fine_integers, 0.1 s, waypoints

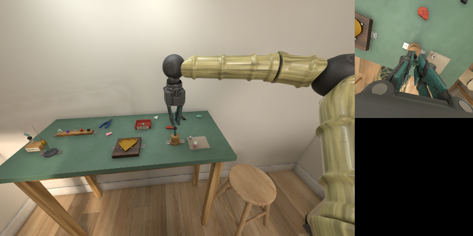R 657 -75 137, 0 0 -100, 9 -100 0, 13. Camera 139 -13 468, 84 -12 -53, -14 -99 0
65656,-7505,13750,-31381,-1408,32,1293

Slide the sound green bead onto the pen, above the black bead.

65657,-7503,12950,-31355,-1267,-44,897
